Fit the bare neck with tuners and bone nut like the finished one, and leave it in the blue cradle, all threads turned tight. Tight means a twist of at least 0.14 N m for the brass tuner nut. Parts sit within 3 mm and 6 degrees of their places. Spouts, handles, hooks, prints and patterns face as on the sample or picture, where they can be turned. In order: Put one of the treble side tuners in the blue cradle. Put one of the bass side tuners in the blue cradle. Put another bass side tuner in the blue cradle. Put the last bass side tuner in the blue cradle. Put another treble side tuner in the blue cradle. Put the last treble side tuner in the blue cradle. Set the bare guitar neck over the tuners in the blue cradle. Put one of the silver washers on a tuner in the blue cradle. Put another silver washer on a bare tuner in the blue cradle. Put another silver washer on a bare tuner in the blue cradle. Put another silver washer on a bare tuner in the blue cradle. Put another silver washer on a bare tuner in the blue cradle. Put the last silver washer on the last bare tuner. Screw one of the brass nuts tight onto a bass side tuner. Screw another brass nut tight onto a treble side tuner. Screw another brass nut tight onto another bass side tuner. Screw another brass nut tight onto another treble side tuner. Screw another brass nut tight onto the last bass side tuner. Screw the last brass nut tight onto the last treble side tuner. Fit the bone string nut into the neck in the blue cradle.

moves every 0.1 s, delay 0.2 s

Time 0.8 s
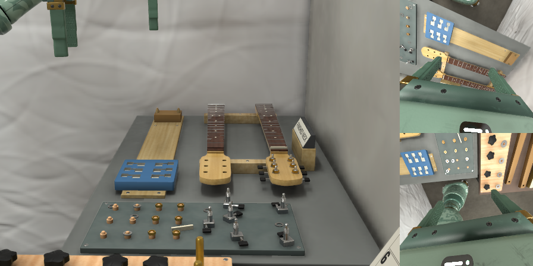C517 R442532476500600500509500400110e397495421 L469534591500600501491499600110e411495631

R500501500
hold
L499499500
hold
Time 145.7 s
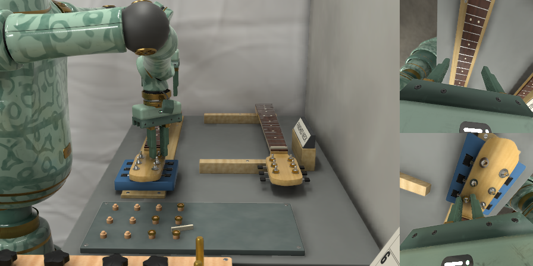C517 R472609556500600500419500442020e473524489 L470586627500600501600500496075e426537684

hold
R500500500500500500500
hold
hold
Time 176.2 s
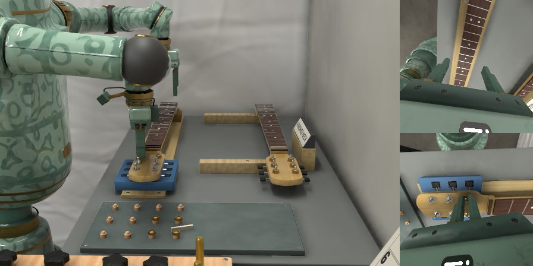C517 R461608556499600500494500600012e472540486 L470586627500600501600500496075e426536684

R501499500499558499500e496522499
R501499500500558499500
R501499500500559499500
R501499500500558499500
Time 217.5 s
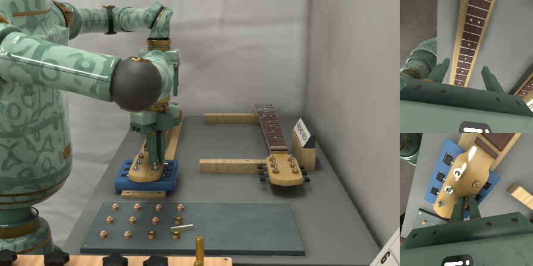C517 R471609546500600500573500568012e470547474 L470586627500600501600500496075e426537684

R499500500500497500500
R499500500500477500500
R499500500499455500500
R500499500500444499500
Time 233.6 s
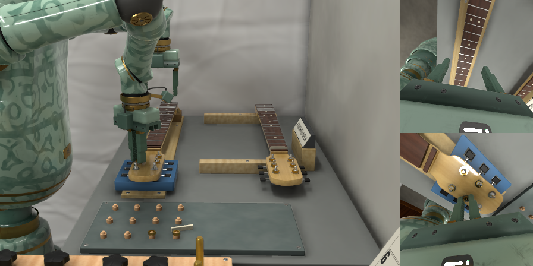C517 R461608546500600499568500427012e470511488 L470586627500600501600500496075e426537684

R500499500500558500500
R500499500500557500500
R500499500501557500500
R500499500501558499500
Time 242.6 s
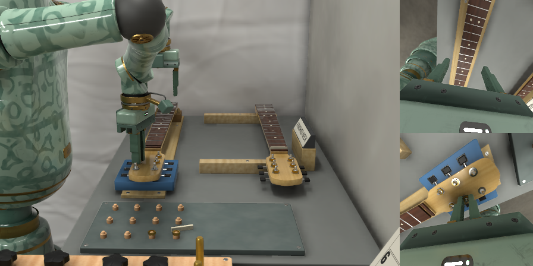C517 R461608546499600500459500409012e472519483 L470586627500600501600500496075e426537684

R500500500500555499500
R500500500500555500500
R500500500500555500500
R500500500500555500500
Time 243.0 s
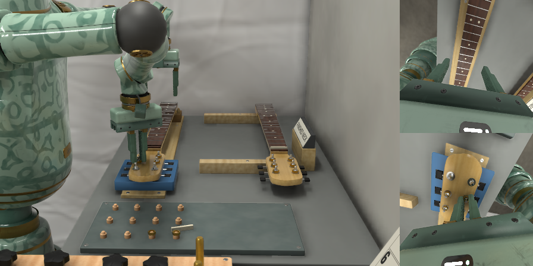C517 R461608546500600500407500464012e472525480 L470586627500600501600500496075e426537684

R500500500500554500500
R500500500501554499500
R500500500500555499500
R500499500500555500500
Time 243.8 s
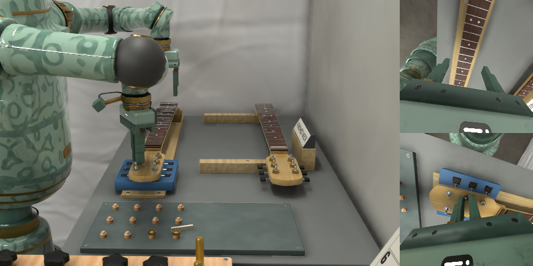C517 R461608546499600500464500593012e471538476 L470586627500600501600500496075e426537684

R500499500501554500500
R500500500500554500500
R500500500500555500500
R500499500500555500500
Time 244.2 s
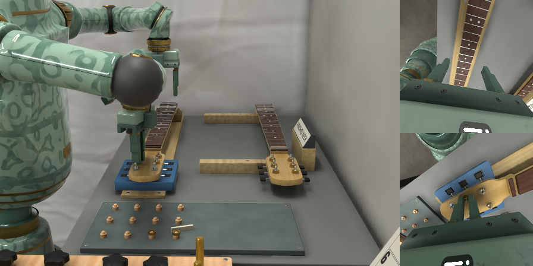C517 R461608546499600500541500591012e470546474 L470586627500600501600500496075e426537684

R500499500500554499500
R500499500500554500500
R500499500500555500500
R500499500500552500500
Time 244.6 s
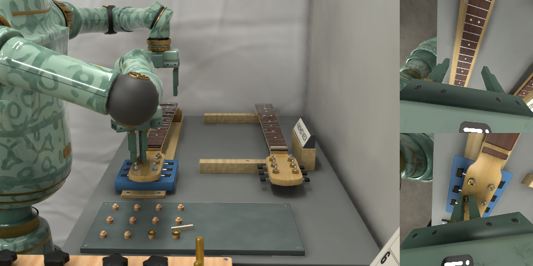C517 R461608546500600500593500536012e468554474 L470586627500600501600500496075e426537684

R500499500500533499500
hold
hold
R500499500500500500500
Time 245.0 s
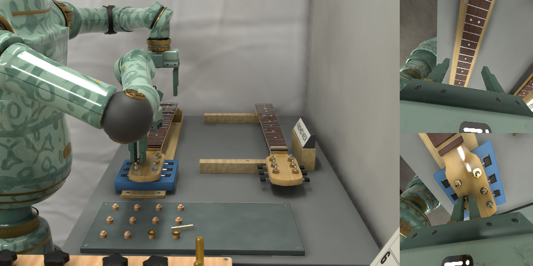C517 R461608546500600500595500470012e465561474 L470586627500600501600500496075e426537684

R500499500500500500510
R500499500500500500508
hold
hold
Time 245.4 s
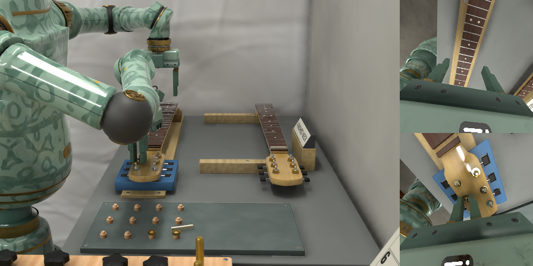C517 R461608546500600500595500468022e465561474 L470586627500600501600500496075e426537684

R499500500500496500500
R499500500500477500500
R499500499500457500500e505488498
R500500499500446500500
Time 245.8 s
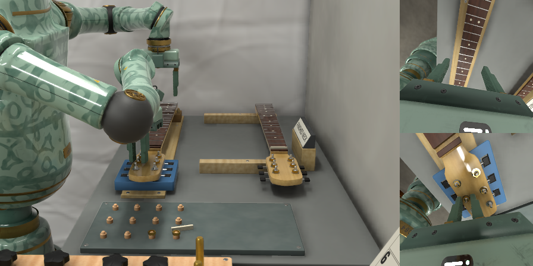C517 R461608546500600500596500473020e465561474 L470586627500600501600500496075e426537684

R500500500500444500500
R500499500500444500500
R499499500500444500500
R499499500500444500500
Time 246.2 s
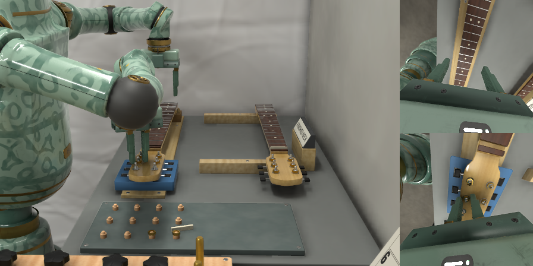C517 R461608546500600500588500547020e468555474 L470586627500600501600500496075e426537684

R499500500500444500500
R500500500500444500500
R500499499500444500500
R500499500500445500500
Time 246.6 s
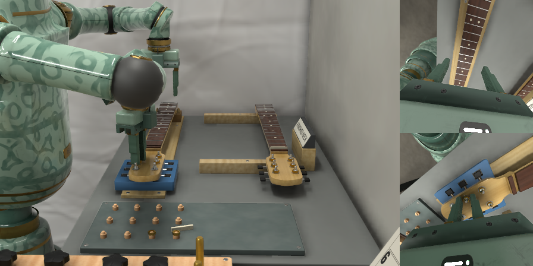C517 R461608546500600500527500596020e470546475 L470586627500600501600500496075e426537684

R499499500500444500500
R500500500500444500500
R500500500500444500500
R500499500500444500500
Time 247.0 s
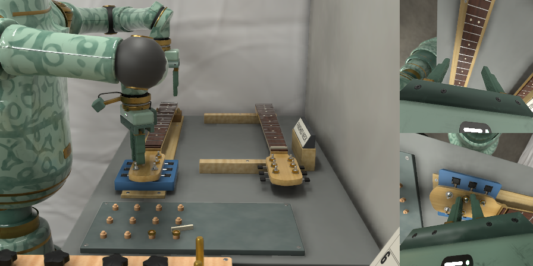C517 R461608546500600500449500586020e472538476 L470587627500600501600500496075e426537684

R500499500500444500500
R500499499500444500500
R499500499500444500500
R499500500500444500500
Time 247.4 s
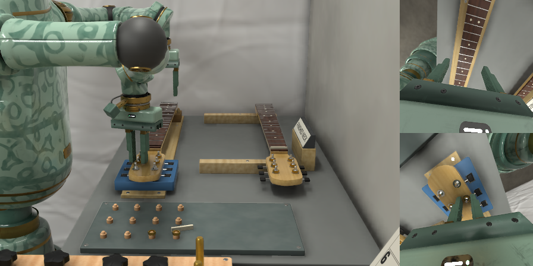C517 R461608546500600500403500524020e472530478 L470586627500600501600500496075e426537684

R499499500500444500500
R500499500500444500500
R500500500500444500500
R500500500500444500500
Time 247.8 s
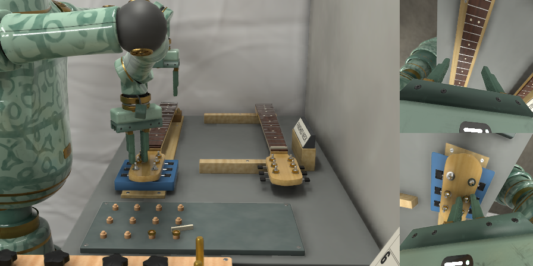C517 R461608546500600500416500446020e472523481 L470586627500600501600500496075e426537684

R500499500500444500500
R500499499499444500500
R499500500499448500500
R499500500500467500500
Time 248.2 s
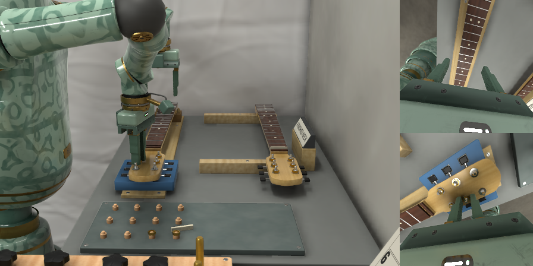C517 R461608546500600500480500402020e472518483 L470586627500600501600500496075e426537684

R500499500500487500500
hold
R500500500500500500480
R499500500
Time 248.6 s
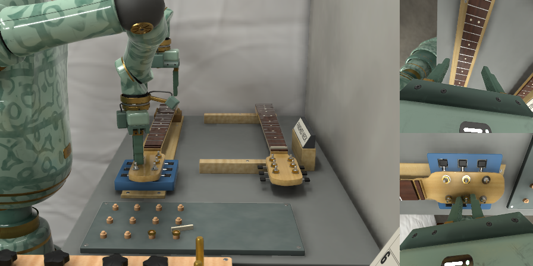C517 R461608546500600500520500402020e471514485 L470586627500600501600500496075e426537684

hold
hold
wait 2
R500500499500521500500
R500500499500542500500
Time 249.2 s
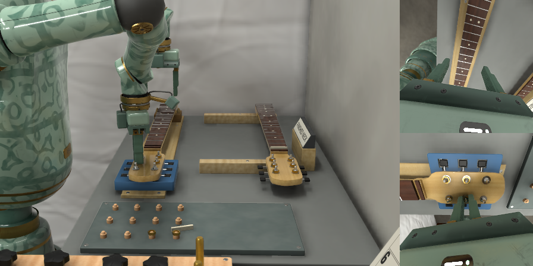C517 R461609546500600500520500402012e471514486 L470587627500600501600500496075e426537684

R500500499500552500500
R500500500501553500500
R500500500501553500500
R500500500500552500500
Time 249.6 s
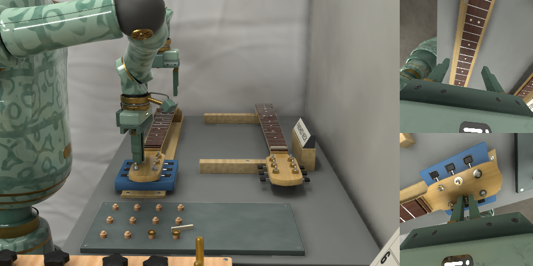C517 R461609546500600500473500404012e471517484 L470586627500600501600500496075e426537684

R500500500500552500500
R500500500500553499500
R500500500501553499500
R500500500501552499500
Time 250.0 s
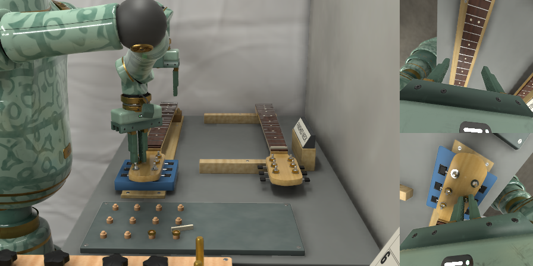C517 R461609546499600500415499448012e472523481 L470586627500600501600500496075e426537684

R500500500500553500500
R500500500500553500500
R500500500500553500500
R500500500500552499500e499520494
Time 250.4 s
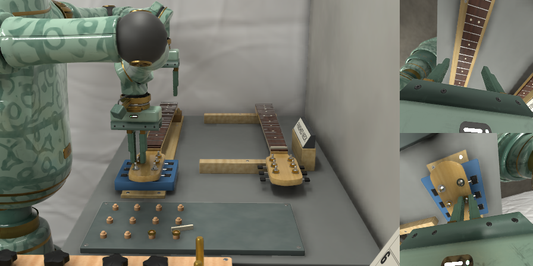C517 R461609546499600500402499521012e472529479 L470586627500600501600500496075e426537684

R500500500500552499500
R500500500500553500500
R500500500501553500500
R500500500501553500500
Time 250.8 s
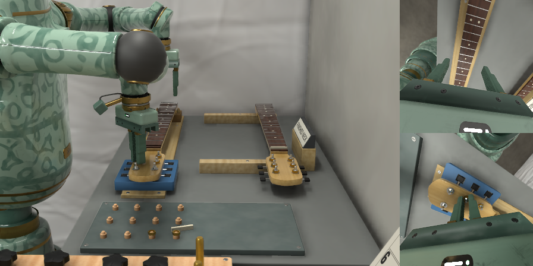C517 R461609546500600500443500582012e472536476 L470586627500600501600500496075e426537684

R500500500500553500500
R500500500500552500500
R500500500500544500500
R500500500500533500500
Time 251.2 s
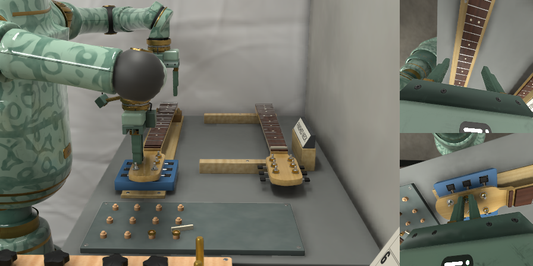C517 R461609546500600500515500599012e471544475 L470586627500600501600500496075e426537684

R500500499500519500500
hold
hold
hold
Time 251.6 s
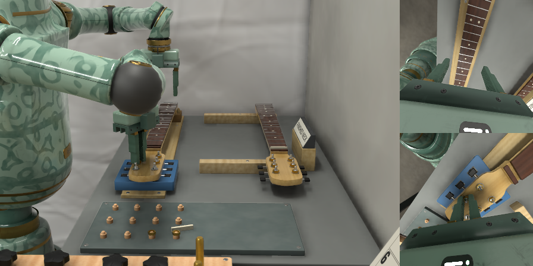C517 R461608546500600500558500582012e470549474 L470586627500600501600500496075e426537684

R500500500500501500510
R500500500500501500509
hold
hold
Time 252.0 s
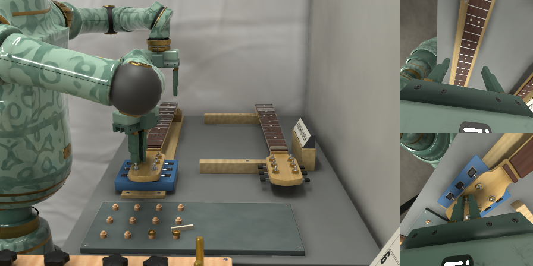C517 R461609546500600500559500580022e470549474 L470586627500600501600500496075e426537684

R499499500500487500500
R499499500500465500500
R499500499500448500500
R500500500500442500500
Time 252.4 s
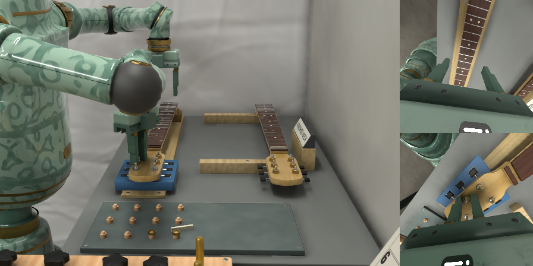C517 R461609546500600500549500587021e470548474 L470586627500600501600500496075e426537684

R500499500500442500500
R500499500500442500500
R499499500500442500500
R500499500500442500500
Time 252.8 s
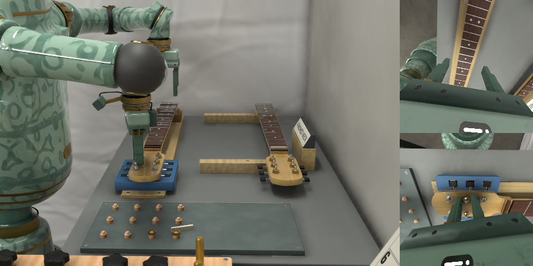C517 R461609546500600500470500595021e471540476 L470586627500600501600500496075e426537684

R500500500500442500500
R500500499500441500500
R499499499500441500500
R499499500500442500500
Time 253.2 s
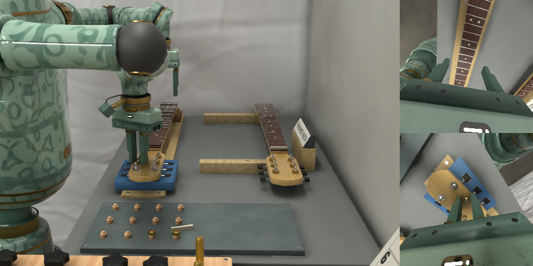C517 R461609546500600500409500541021e472532478 L470586627500600501600500496075e426537684

R499500500500442500500
R500500500500442500500
R501492498500452500500
R501479495500470500500
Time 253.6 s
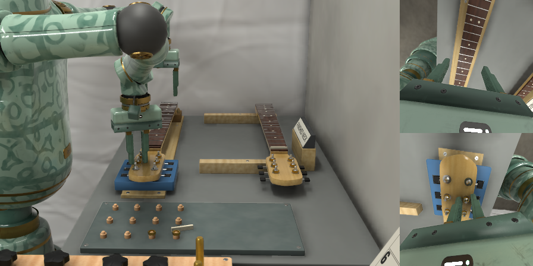C517 R461609546500600500409500460021e472525480 L470586627500600501600500496075e426537684

R502476483500482500503
R506486465500486500500
R509497452500486500500
R510502447499486500500
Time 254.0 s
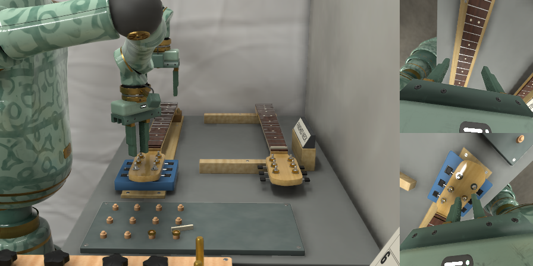C517 R461602541500600500434500425024e471516478 L470587627500600501600500496075e426537684

R509504448499486500500
R509507449499486501500
R509508449499485501500
R509508448499485500500e474504456
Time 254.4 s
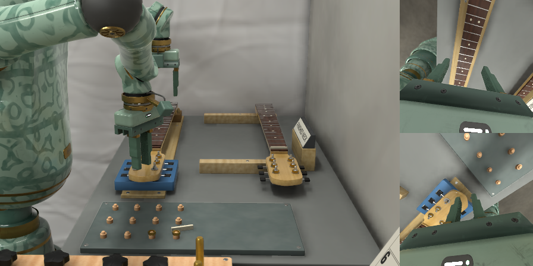C517 R466603520500600501450500413024e464513458 L470586627500600501600500496075e426537684

R510508449500486500500e470515455
R509509449499486500500e467523455
R510509448499485500500e464526458
R510509448499485500500e464521465
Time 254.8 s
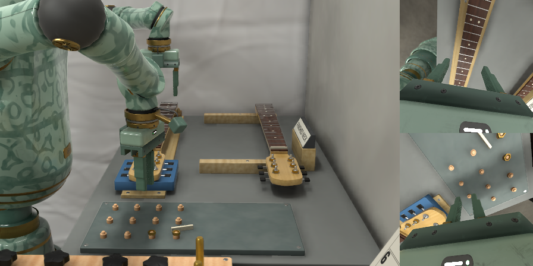C517 R469606499499600501469501405024e453515440 L470586627500600501600500496075e426537684

R509509450499486500500e465518471
R509507453499487499500e469510478
R506506464499491499500e478505486
R503503482499495500500e490504494
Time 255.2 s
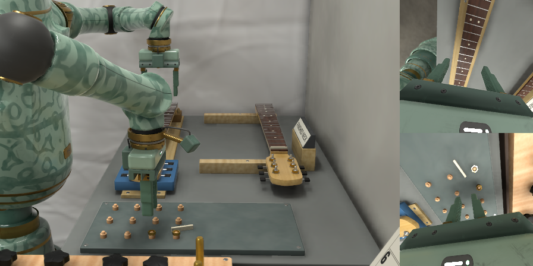C517 R473610478499600501490501401024e438524425 L470586627500600501600500496075e426537684

Re498502499
hold
hold
R500500500
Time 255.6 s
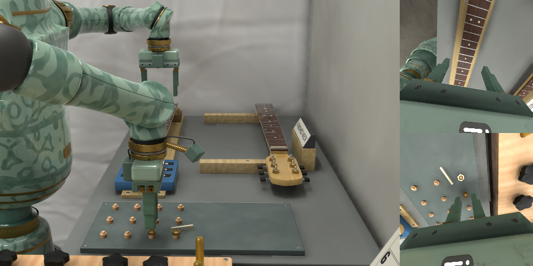C517 R474611471499600500497500400024e432526421 L470586627500600501600500496075e426537684

R500504501
R500512502500499500500
R500515502
R500510501
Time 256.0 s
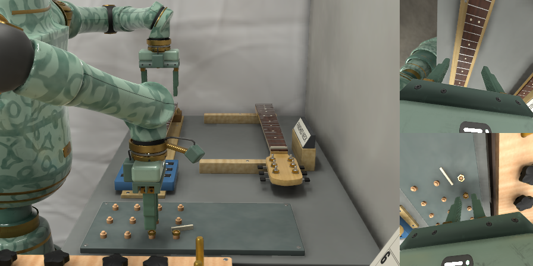C517 R474613471499600500497500400024e432526421 L470587627500600501600500496075e426536684

R500504500
hold
hold
R500499500500500499476
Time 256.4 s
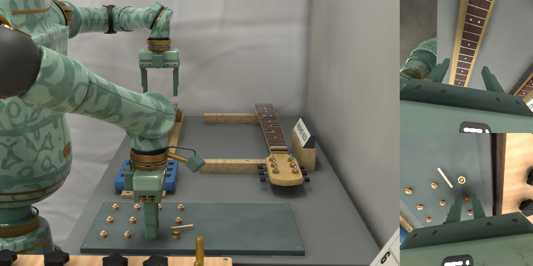C517 R475616472499600500498500400024e434528422 L470586627500600501600500496075e426536684

hold
hold
hold
hold
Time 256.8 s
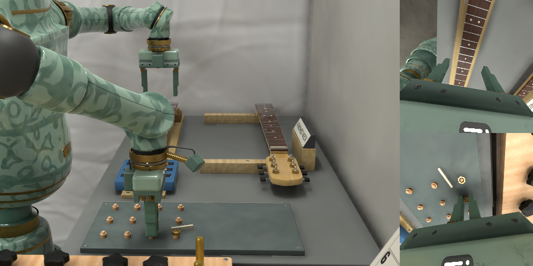C517 R475616472500600500498500400012e433528422 L470586627500600501600500496075e426536684

hold
R499485500500494500500
R499471503500488500500
R499473517500484500500
R498484532500482501500
R498492543500481501500e532488522
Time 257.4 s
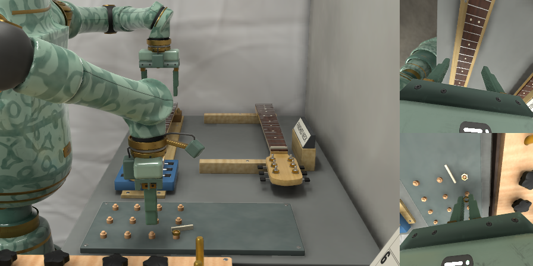C517 R475609473501600500509500400012e432526421 L470586627500600501600500496075e426536684

R498494546500481500500e535490528
R497495547500482500500
R497495547501482500500
R497496547501482500500
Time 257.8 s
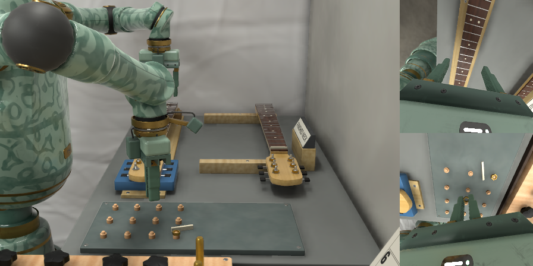C517 R474606490500600499535500406012e443521429 L470586627500600501600500496075e426537684

R497496548501481500500
R498495548500481500500
R498495547500482500500
R497496546501482500500
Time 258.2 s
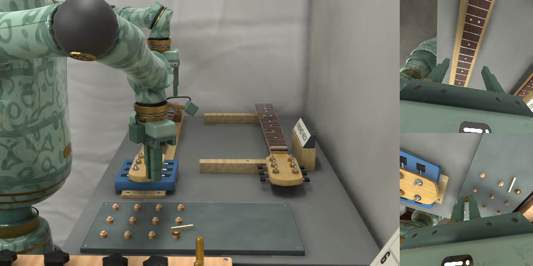C517 R473604510500600500559500419012e457519443 L470586627500600501600500496075e426537684

R497497546501482500500
R497500541500482500500
R498503534500484500500
R499503520501490500500
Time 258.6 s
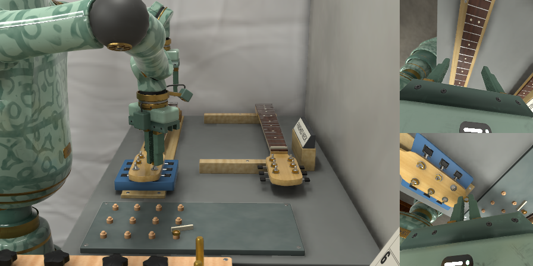C517 R472603529499600500578500437012e466518461 L470586627500600501600500496075e426537684

hold
hold
hold
R499505499
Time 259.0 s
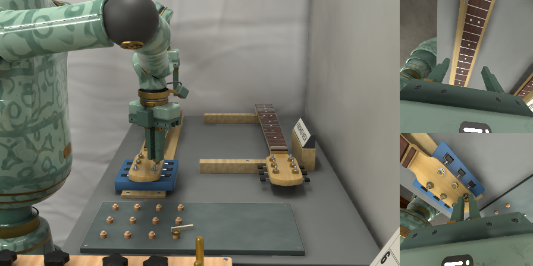C517 R472604536499600500585501447012e469519470 L470586627500600501600500496075e426537684

R498510499
R498511499
R499509499500504500500
R500505500500522500500
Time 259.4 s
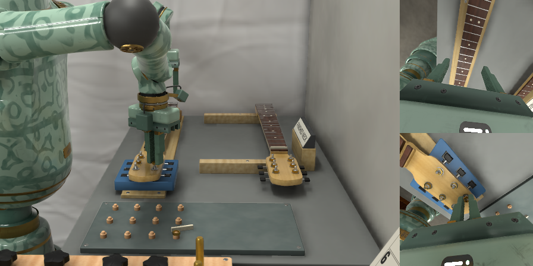C517 R471606536499600500585501447012e470520470 L470586627500600501600500496075e426537684

R500501500500542500500
R500501500500553500500
R500501500500556500500
R500501500500556500500
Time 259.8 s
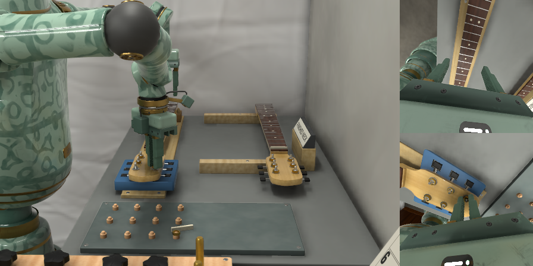C517 R471608536499600500558500418012e470523469 L470586627500600501600500496075e426537684

R500501500500556499500
R500501500500556499500e499518494
R500501500501556500500
R500501500501556500500
